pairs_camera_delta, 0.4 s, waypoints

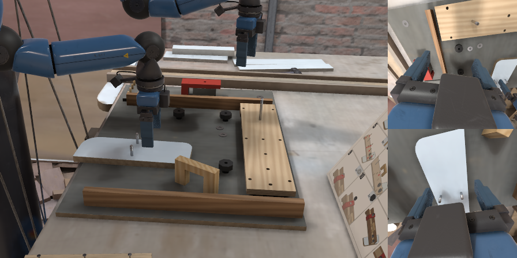R -108 9 1113, -2 89 46, -10 45 -89, 94. L 155 -213 1289, -2 89 46, -37 42 -83, 94. Base. Camera 1411, 2 -89 -46

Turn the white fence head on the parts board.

R: position x=-39 y=-6 z=+16 rotation rx=+0.2 ry=-0.2 rz=+0.5 | L: position x=+0 y=+0 z=+0 | base forward=+0 left=+0 turn_left=+0.0
